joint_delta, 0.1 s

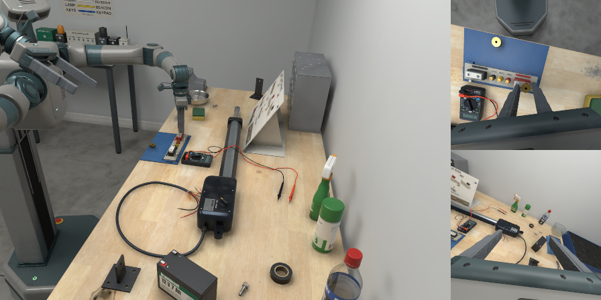R joints 29 91 46 140 -87 110 40, 360 -492 1360, 83 -24 -50, -12 -96 27, 128. L joints 88 17 -87 89 -92 92 78, 626 16 964, 0 0 -100, -9 100 0, 33. Torso joints 706. Base. Camera 620 -1434 1721, 13 85 -51, 99 -12 6

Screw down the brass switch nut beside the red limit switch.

L497498505498496505869500 B500500500
